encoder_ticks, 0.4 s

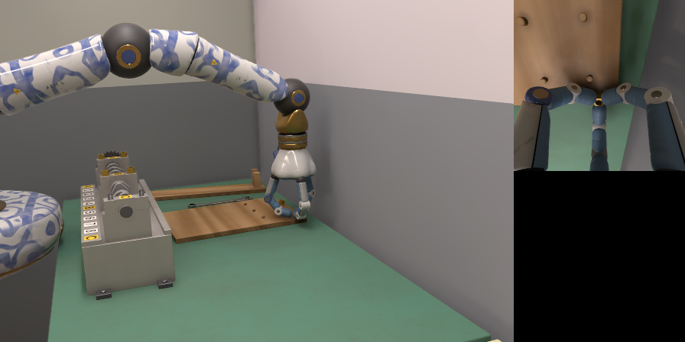R joints 10 67 15 49 -15 65 32, 690 -40 12, 0 0 -100, 87 -50 0, 8, tips 0 -13 132, 10 6 131, -10 6 131. Torso joints 458. Base. Camera 306 -1027 353, 29 93 -22, 95 -30 -4
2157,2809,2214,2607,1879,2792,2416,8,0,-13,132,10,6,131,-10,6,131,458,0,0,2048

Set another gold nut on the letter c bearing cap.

2216,2701,2265,2755,1843,2765,2335,0,0,-9,129,5,3,129,-5,3,128,458,0,0,2048
